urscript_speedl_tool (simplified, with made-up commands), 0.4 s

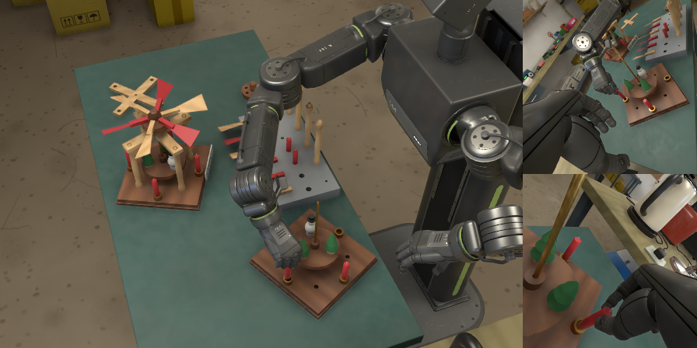R 42 1135 738, 1 100 -1, 66 -1 -75, 2, tips 13 28 105, 13 49 106, 6 38 53, -9 35 47, -18 35 43. L 279 969 622, 0 100 0, 90 1 -43, 36, tips 12 -15 104, 18 -63 105, 3 -64 105, -10 -64 102, -23 -66 92. Base. Camera 1233, -1 75 66, 100 1 0

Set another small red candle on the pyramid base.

right: speedl(in_tool([0.000, 0.001, 0.002, -0.02, -0.01, 0.00]), a=5)
right: rq_move(255)
right: set_thumb([0.000, 0.000, 0.000])
right: set_index([0.000, 0.000, 0.000])
right: set_middle([0.000, 0.000, 0.000])
right: set_ring([0.000, 0.000, 0.000])
right: set_little([0.000, 0.000, 0.000])
left: speedl(in_tool([0.000, 0.000, 0.000, 0.00, 0.00, 0.00]), a=5)
left: rq_move(141)
left: set_thumb([0.000, 0.000, 0.000])
left: set_index([0.000, 0.000, 0.000])
left: set_middle([0.000, 0.000, 0.000])
left: set_ring([0.000, 0.000, 0.000])
left: set_little([0.000, 0.000, 0.000])
set_base([0.000, 0.000, 0.000])
